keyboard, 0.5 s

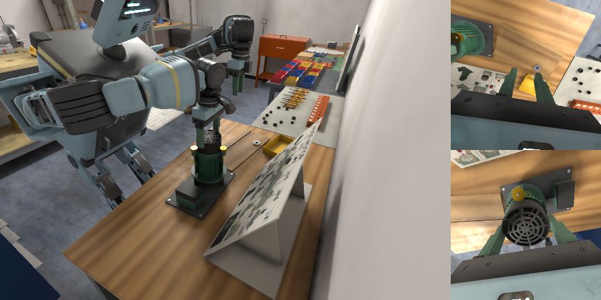R -40 384 605, 0 100 1, -47 1 -88, 82. L 59 302 822, 0 100 -1, 46 1 89, 35. Base. Camera 579, 2 58 81, 100 -4 0

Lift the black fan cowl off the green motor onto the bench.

R> a25 r59 s28 x10 L> a16 f5 s34
